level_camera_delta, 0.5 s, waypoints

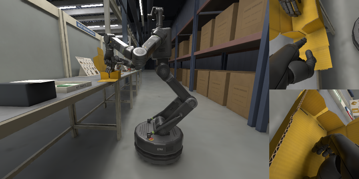R -261 100 1307, -21 98 2, -17 -2 -99, 60, tips 15 9 124, 21 82 125, 4 86 125, -13 87 122, -28 89 109. L -181 8 995, 12 94 -32, 35 -34 -87, 0, tips 31 -83 87, 27 -144 97, 6 -40 64, -10 -38 58, -21 -38 54. Base. Camera 938, 0 18 98, 100 2 0

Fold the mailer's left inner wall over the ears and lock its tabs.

R501511502503501499502t501500500i500503500m500500500r500500500l500500500 L561548455534494515500t500500500i500498496m500500500r500500500l501500501
